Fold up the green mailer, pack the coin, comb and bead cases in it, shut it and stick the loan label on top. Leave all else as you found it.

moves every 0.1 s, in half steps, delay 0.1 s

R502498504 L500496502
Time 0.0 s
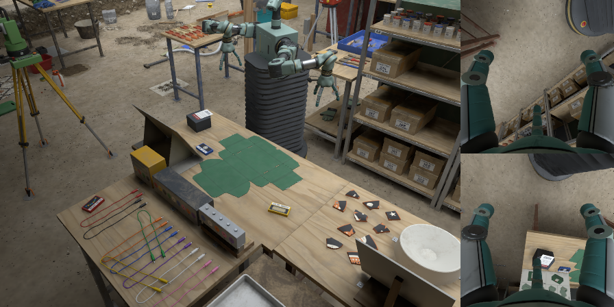C536 R487743827500600500541500409142t500418647i571541647m429541647e456701888 L625758725500600500459500591142t500582647i571459647m429459647e557711729

R502492504 L500492502
R502478504e500482498 L500478502e496484500
R500458502e500462498 L502460504e496466500
R500444502e500448498 L502444504e496450500
R500446502e500448498 L502444504e496450500
R502460504e500460498 L502456504e496462500
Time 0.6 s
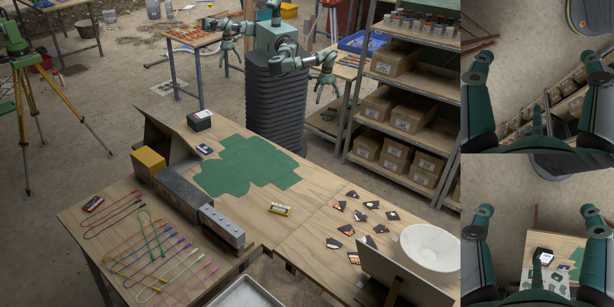C536 R487737827500600500541500409142t500418647i571541647m429541647e456693888 L625751725500600500459500591142t500582647i571459647m429459647e557703729

hold
hold
hold
hold
hold
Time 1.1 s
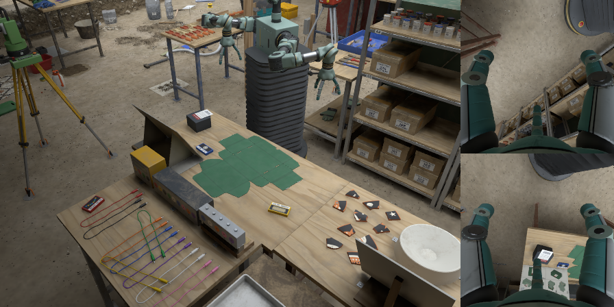C536 R487733827500600500541500409142t500418647i571541647m429541647e456690888 L625748725500600500459500591142t500582647i571459647m429459647e557701729

hold
hold
B500502501
B501507503
B501514505
L502500498 B502522508
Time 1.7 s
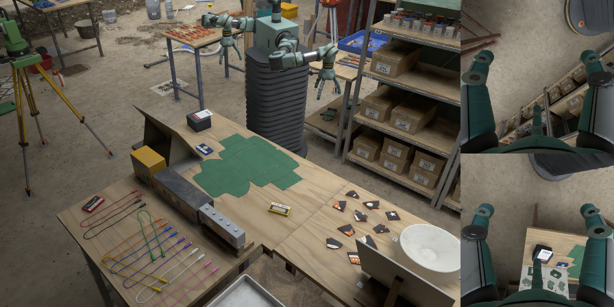C536 R488733825500600500542500409142t500418647i571541647m429541647e457690885 L627747724500600500458500591142t500582647i571459647m429459647e559701727

B503529510
B504535513
B504541515
B504547518
R502496502 B504552519
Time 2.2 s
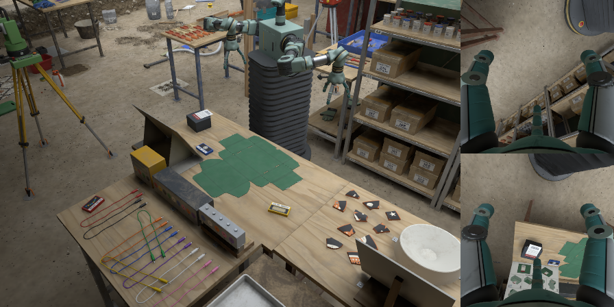C536 R496733804500600500546500411142t500418647i571541647m429541647e462690862 L639747709500600500454500589142t500582647i571459647m429459647e571701709

B504556521
B505560522
B505563524
B506566524
B506567525
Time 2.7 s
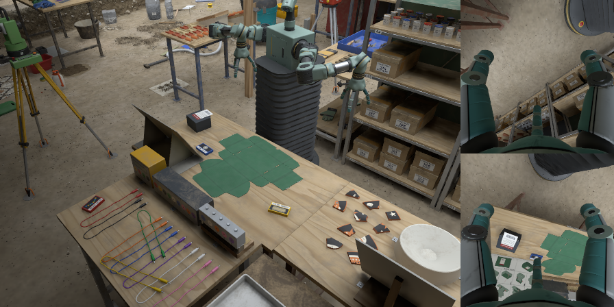C536 R513733769500600500553500415142t500418647i571541647m429541647e474690825 L662748686500600500447500585142t500582647i571459647m429459647e595701681

B506568525
B505568526
B505568525
B505567525
B505565524
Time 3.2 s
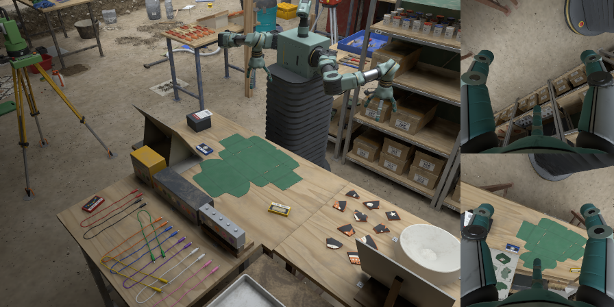C536 R534733733500600500560500420142t500418647i571541647m429541647e490690785 L690748663500600500440500580142t500582647i571459647m429459647e623701652

B505562523
B505558521
R498498506 B505554520
B505549519
B504544517
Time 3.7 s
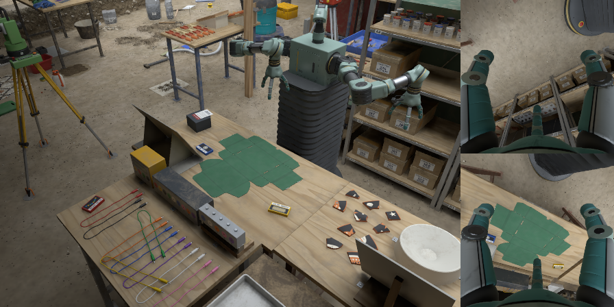C536 R554733703500600500565500424142t500418647i571541647m429541647e506690753 L715748645500600500434500575142t500582647i571459647m429459647e649700630

B503538514
B503532511
B503525509
B502518507
B501511504
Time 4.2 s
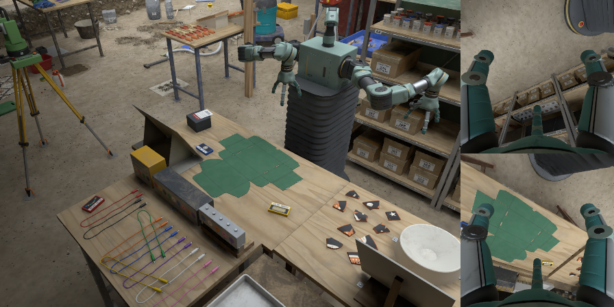C536 R565733688500600500568500427142t500418647i571541647m429541647e516690736 L729748637500600500431500573142t500582647i571459647m429459647e663700619

hold
hold
hold
hold
hold
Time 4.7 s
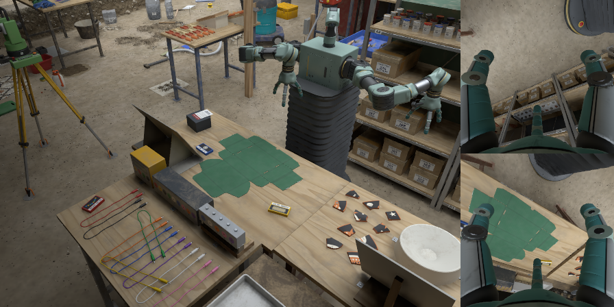C536 R566733688500600500569500427142t500418647i571541647m429541647e517690735 L729747637500600500431500573142t500582647i571459647m429459647e664701618

hold
hold
R500498506500498498500
R503500508500496496500
R507500510500492494500e498502502
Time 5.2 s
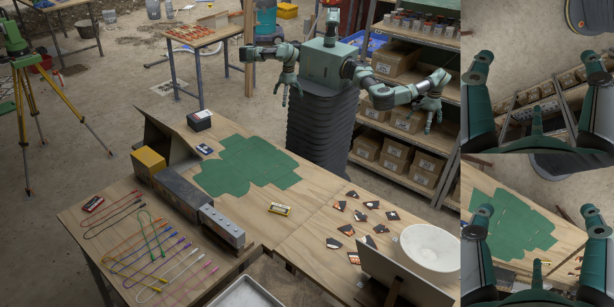C536 R566733688501600500569500428142t500418647i571541647m429541647e517691735 L730747636500600500431500572142t500582647i571459647m429459647e664701618

R511502509501490492500e498502502
R515502509501486490500e496496506
R519502511501484486500e495498508
R523502514501480482500e493500511
R527502516500478478500e491506511
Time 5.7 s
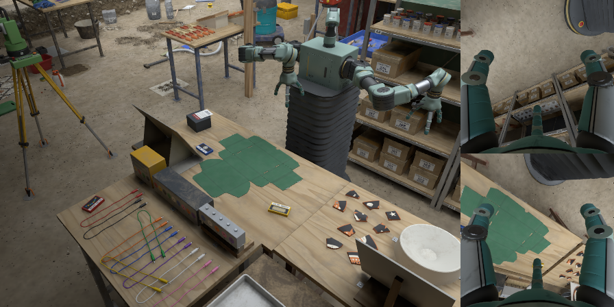C536 R570734689509600502576495435142t500418647i571541647m429541647e516690736 L730748636500600500431500573142t500582647i571459647m429459647e664701618

R531502518500476476500e491506511
R536500519500476472500e491504513
R540498521500474468500e489506515
R546494521497474464500e489508515
R550490522497474460500e487508517
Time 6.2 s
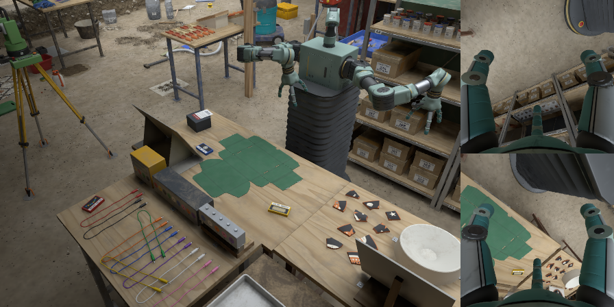C536 R578734693528596505584478450142t500418647i571541647m429541647e513691739 L730747636500600500431500573142t500582647i571459647m429459647e664701618

R554484522495476456500e487506519
R558478522494478452500e486506521
R560468520492482448500e486506523
R560460518490486445500e484508525
R559452514488490443500e484512525
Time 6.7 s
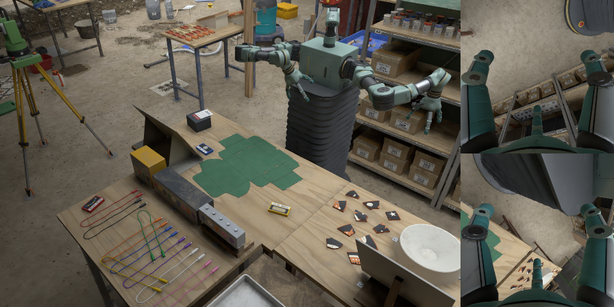C536 R591729696558581508578448464142t500418647i571541647m429541647e510692744 L730747636500600500431500573142t500582647i571459647m429459647e664701618

R555444508485494441500e484510527
R552436500485500439500e484510527
R544428493485508439500e484510529
R535422483485516439500e484508531
R524420472485524439500e484512531
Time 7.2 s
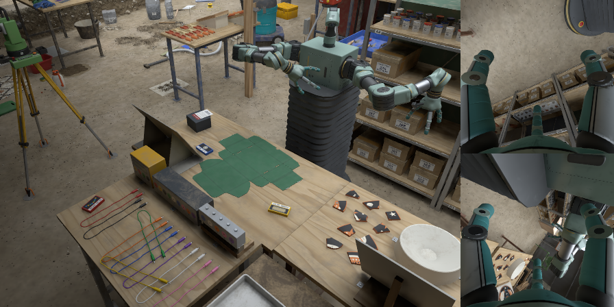C536 R602715696586550500548417471142t500418647i571541647m429541647e507693750 L730747636500600500431500573142t500582647i571459647m429459647e664701618

R509418461485530441500e484516531
R494420450488538443500e484514533
R477426440490544447500e484516533
R459434431492552452500e485516535
R440442424493558458500e486518533
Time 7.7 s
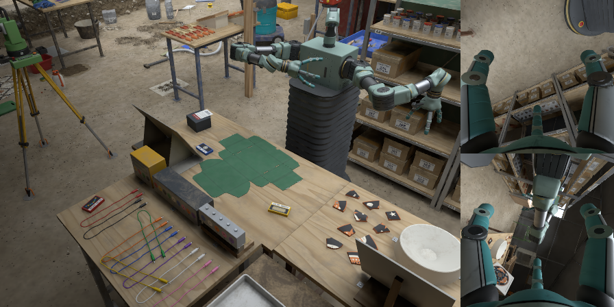C536 R601699684595512472504404472142t500418647i571541647m429541647e504695757 L730747636500600500431500573142t500582647i571459647m429459647e664701618

R422454420495564464500e485520537
R404468419498568470500e485522539
R384480421500572476500e485526541
R366494426505574484500e485528543
R353508437507574489500e485532545
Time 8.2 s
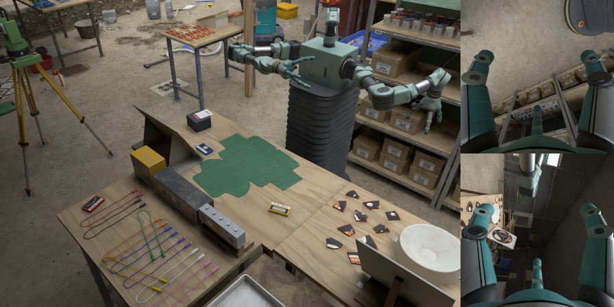C536 R580692665572494431472406480142t500418647i571541647m429541647e501699766 L730747636500600500431500573142t500582647i571459647m429459647e664701618

R342522450512574497500e487534545
R337538466516572505500e489538545
R338552484523568512500e490542547
R344564504529560516500e491546545
R351570521533552518500e494538549
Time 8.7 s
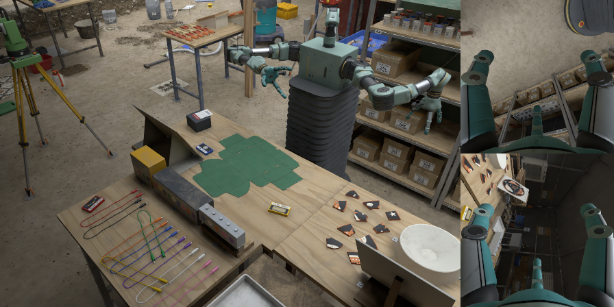C536 R545700656529505404466407485142t500418647i571541647m429541647e498707776 L730747636500600500431500573142t500582647i571459647m429459647e664701618

R365580538540544519500e496536548
R380586551544536521500e498534546
R397588564546526523500e499534544
R411588573548518520500e501532540
R428584580548510520500e501528542
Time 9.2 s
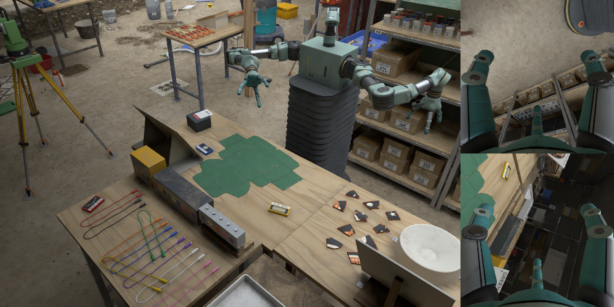C536 R519719666502536407475410464142t500418647i571541647m429541647e498715786 L730748636500600500431500573142t500582647i571459647m429459647e664701618

R442576585548504518500e503522536
R455570588545496517500e503518540
R465566589543492515500e505518534
R472560586541488513500e505520534
R480552584537486511500e504516532
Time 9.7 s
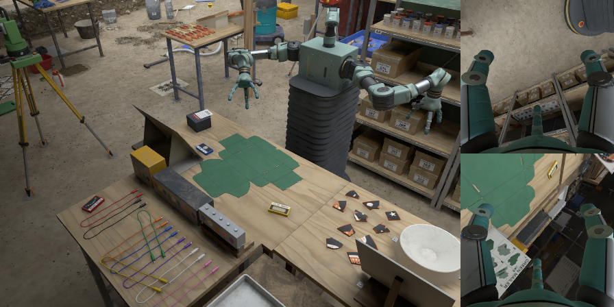C536 R509735684497564423486424437142t500418647i571541647m429541647e498719795 L730747636500600500431500573142t500582647i571459647m429459647e664701618

R486544579535482509500e504512528
R490536575531482508500e504510526
R495530569527480506500e505512518
R497524560522482504500e504508520
R498520554520482504500e503508516
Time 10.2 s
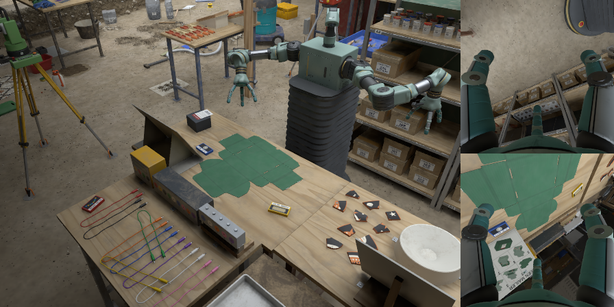C536 R507744699502579438500438421142t500418647i571541647m429541647e500721802 L729747636500600500431500573142t500582647i571459647m429459647e664701618

R499516546516484505500e503506512
R501510538512486503500e503504510
R500506530510490503500e502506504
R502506522e502506502
R501502514504496502500e500502502
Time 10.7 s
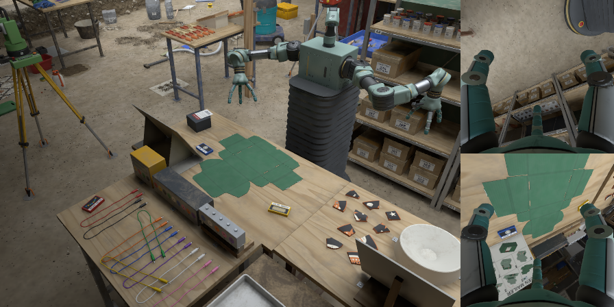C536 R507747707505584447508446416142t500418647i571541647m429541647e500722804 L729747636500600500431500573142t500582647i571459647m429459647e664701618

R501500508502498500500e500500498
hold
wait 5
R502496504
hold
hold
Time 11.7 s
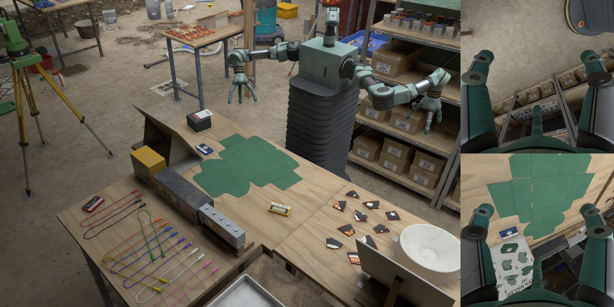C536 R507747708506585448509447416142t500418647i571541647m429541647e500722805 L729747636500600500431500573142t500582647i571459647m429459647e664701618

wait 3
L498498502
L498498502502500500500
L494498502502500498500
L494498502504502498500
L490498503506502496500e480522500
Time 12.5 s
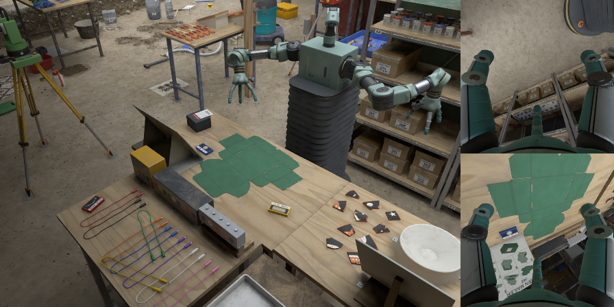C536 R507747708506585447509447416142t500418647i571541647m429541647e500722805 L729747636501600501431500573142t500582647i571459647m429459647e663702618

L490500505508502495500e480526500
L488500505510502495500e472536498
L486500505510502493500e472536500
L484500503511504491500e470542502
L482500503511504489500e462548503
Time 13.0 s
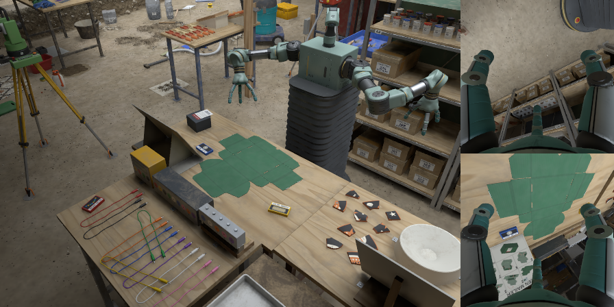C536 R507747708506585447509447416142t500418647i571541647m429541647e500722805 L727748637505600507432498574142t500582647i571459647m429459647e658708617

L482496503511504487500e464552505
L482488501513506483500e458554507
L482478497512508477500e457560511
L481464489510510471500e451562514
L480450479505512465500e449558516
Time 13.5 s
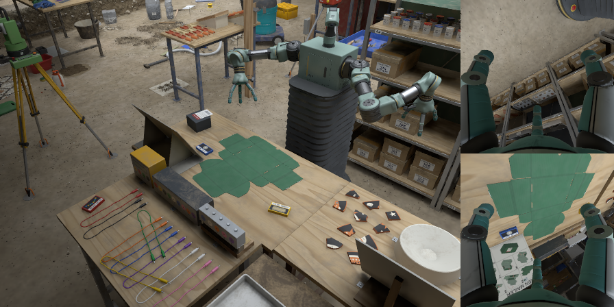C536 R507747708506585448509447416142t500418647i571541647m429541647e500722805 L723746637517597515435499576142t500582647i571459647m429459647e650719619

L480438473499516462500e449548516
L477428468495518460500e451538516
L473420464491520461500e457530515
L469416462489520461500e461526515
L461412461489522461500e461524517
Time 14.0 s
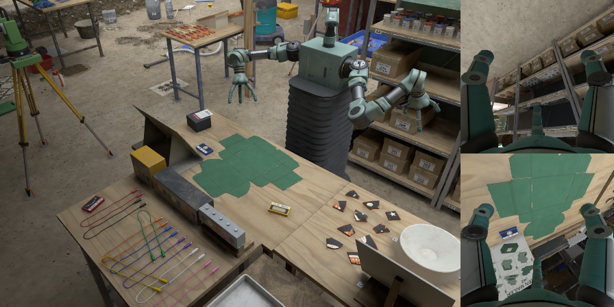C536 R507747708506585447509447416142t500418647i571541647m429541647e500722805 L719732630545589510447517583142t500582647i571459647m429459647e641727622

L453410459487524461500e459524517
L443408458487528459500e459522519
L431410461485530459500e457526521
L421410462485532457500e456526523
L409412465483532457500e456528525
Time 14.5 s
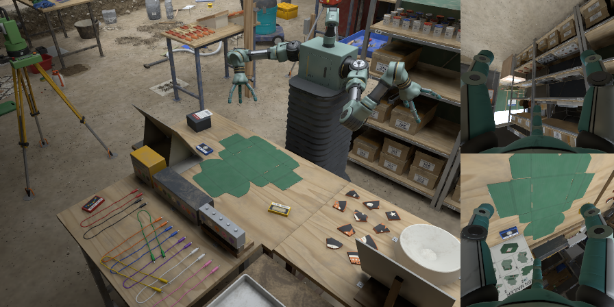C536 R507747708506585448509447416142t500418647i571541647m429541647e500722805 L708713621569572492471537588142t500582647i571459647m429459647e633732626

L397416468483534457500e456530527
R502496502 L386420473483536457500e452532532
L376424477483540457500e452532534
L366430484483542457500e455534536
L355436493483544457500e457536537
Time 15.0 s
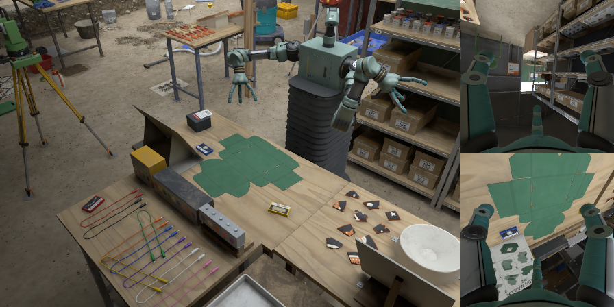C536 R507747708506585447509447416142t500418647i571541647m429541647e500722805 L685696613582545464509552585142t500582647i571459647m429459647e623737632

L348444502481544457500e459538539
L340452512481546455500e459540543
L335462523481548457500e459542545
L332472535483550455500e463542547
L333480545485550455500e467542547
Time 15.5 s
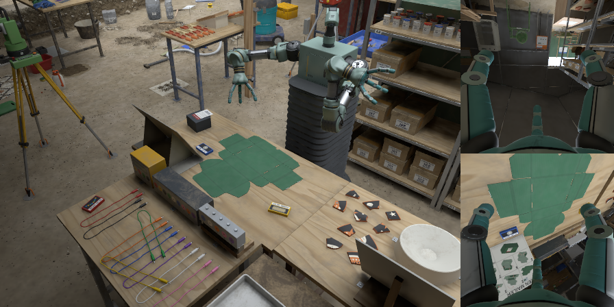C536 R507747708506585447509447416142t500418647i571541647m429541647e500722805 L652684614574513434551552568142t500582647i571459647m429459647e614745641

L340490556486546449500e479544542
L358498563489534441500e498544530
L392508562496508418500e533548508
L446512550504468395500e580546474
L498514532509430383500e622538445
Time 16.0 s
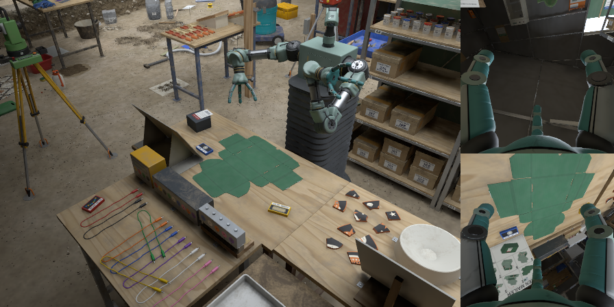C536 R507747708506585447509447416142t500418647i571541647m429541647e500722805 L620682625554479419583525549142t500582647i571459647m429459647e616754646

L537510517511402387500e649522428
L553504512512388397500e657506430
L551502516509380409500e658494438
L544502521506376417500e657484448
L534508523502374426500e657474458
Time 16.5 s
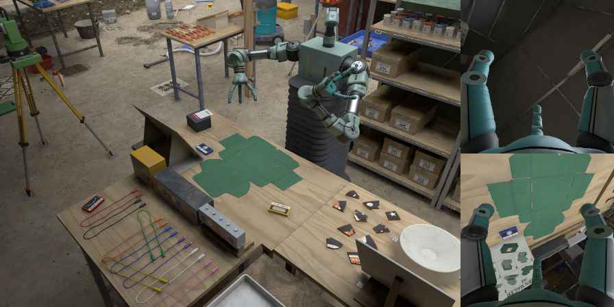C536 R507747708506585447509447416142t500418647i571541647m429541647e500722805 L627683631566436460526470592142t500582647i571459647m429459647e648756632

L526514522499374434500e656466466
L517522519493372438500e653458478
L509528513490370443500e652454488
L500530502490368443500e650450499
L491528489492370444500e643448509
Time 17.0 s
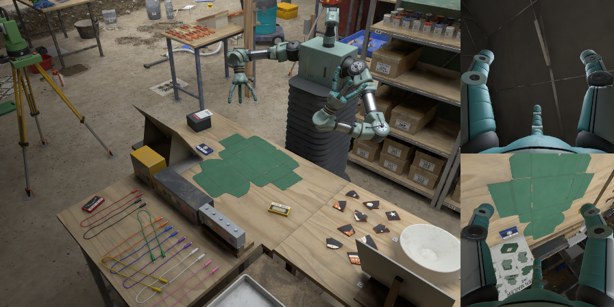C536 R507747708506585447509447416142t500418647i571541647m429541647e500722805 L630686636538409515430483570142t500582647i571459647m429459647e681748628

L482520475496380444500e630452518
L473510462502398448500e606460522
L466502452508418451500e584470524
L462500447513436455500e564476521
L460500445517448455500e554478520
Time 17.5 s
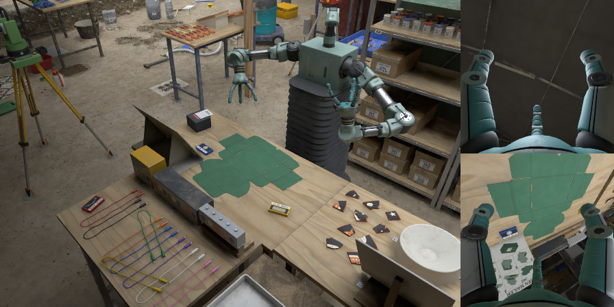C536 R507747708506585447509447416142t500418647i571541647m429541647e500722805 L623690630482405524402518500142t500582647i571459647m429459647e703739632

L460504443519456454500e548478518
L462510445521462454500e543478517
L462516447523468454500e537480515
L462522453523474454500e533478514
L465528457521478454500e531480514
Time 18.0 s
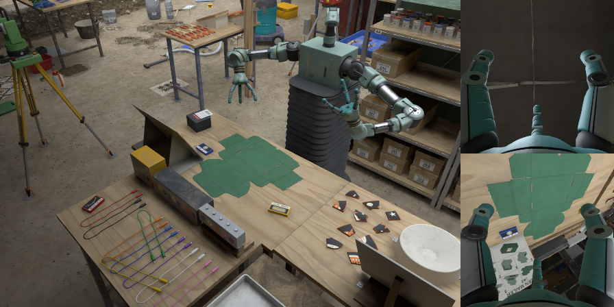C536 R507747708506585447509447416142t500418647i571541647m429541647e500722805 L614693617448414501417550477142t500582647i571459647m429459647e713735636

L465532463521482454500e525476510
L468536468519486454500e525476510
L470540474519490456500e521472506
L472542480517494459500e519476507
L475544488517496461500e514478505
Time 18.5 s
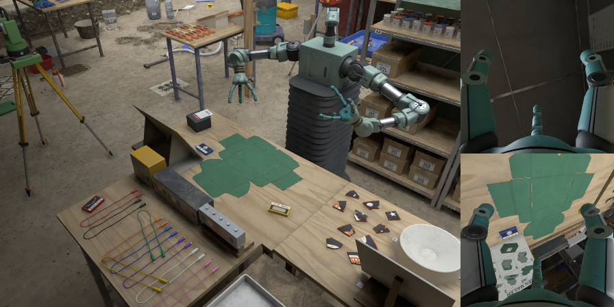C536 R507747708506585447509447416142t500418647i571541647m429541647e500722805 L606701608425436483440577477142t500582647i571459647m429459647e718729638

L477544494515498461500e512480505
L480544500515500463500e510478503
L482542503513502465500e510480503
L485540507512502467500e506482502
L487538511512504469500e504486502
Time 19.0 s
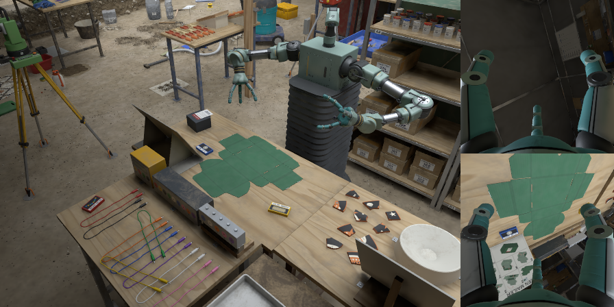C536 R507747708506585447509447416142t500418647i571541647m429541647e500722805 L600711607411461477463592487142t500582647i571459647m429459647e721724639

L489536515510504473500e502486500
L491534515510506475500e502488500
L493530517508506477500e502488500
L495526516508506479500e500492500
L497522516507506481500e500492500
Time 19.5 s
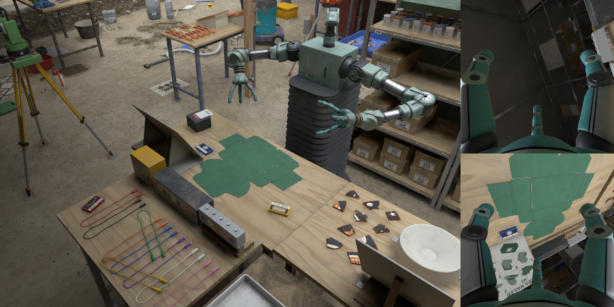C536 R507747708506585447509447416142t500418647i571541647m429541647e500722805 L598720609404480478481598494142t500582647i571459647m429459647e722720639

L497518514505504486500e500500500
L499514512503504490500
L501510512503502492500
L503506510502502494500
Le498502500
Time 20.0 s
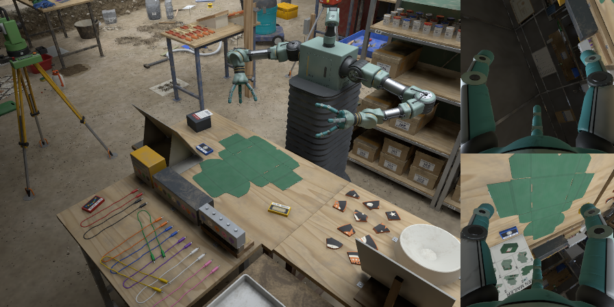C536 R507747708506585447509447416142t500418647i571541647m429541647e500722805 L597724611402490480490599499142t500582647i571459647m429459647e722717639

hold
hold
hold
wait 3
L502498504502500498500
L500502506504502498500
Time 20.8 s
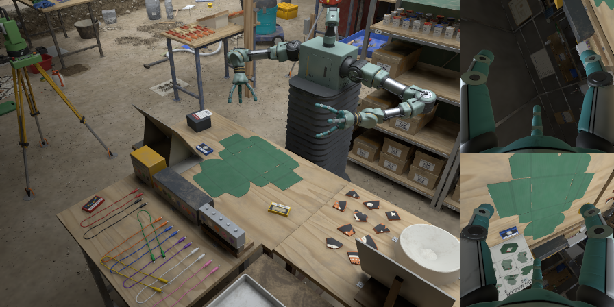C536 R507747708506585447509447416142t500418647i571541647m429541647e500722805 L596725611402491481491600499142t500582647i571459647m429459647e722718639

L499506508504504494500
L495514508505506492500
L493518511507506489500
L489524513511508485500
L485528517513510483500
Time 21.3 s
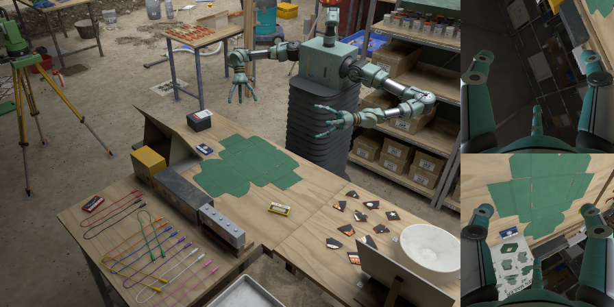C536 R507747708506585447509447416142t500418647i571541647m429541647e500722805 L595728613401497484496600503142t500582647i571459647m429459647e721721639

L480532522514512479500
L476536528516514477500
L474538532516516475500
L473538536516518471500
L471538540516520469500
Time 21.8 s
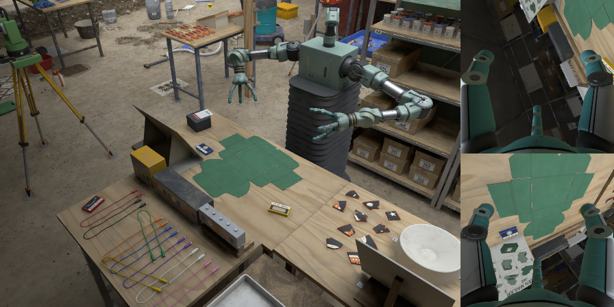C536 R507747708506585448509447416142t500418647i571541647m429541647e500722805 L590736617401514494513598513142t500582647i571459647m429459647e717727636

L469536542513522465500
L469536544511522463500
L471532544507522461500
L473530544503522460500
L479524542499520460500
